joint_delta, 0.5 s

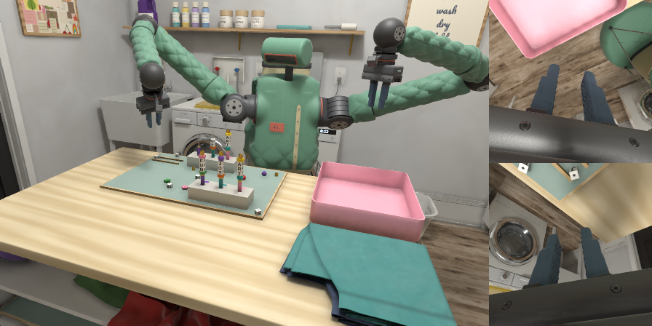R joints 16 130 -15 131 124 -96 -19, 377 -534 1020, -42 -17 -89, 65 -74 -16, 25. L joints 133 58 -97 124 -55 102 12, 518 244 1151, 0 0 -100, -83 -56 0, 27. Torso joints 479. Camera 1542 -135 1322, -93 -3 -36, -5 100 3

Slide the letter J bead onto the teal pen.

R444494460501503558712500
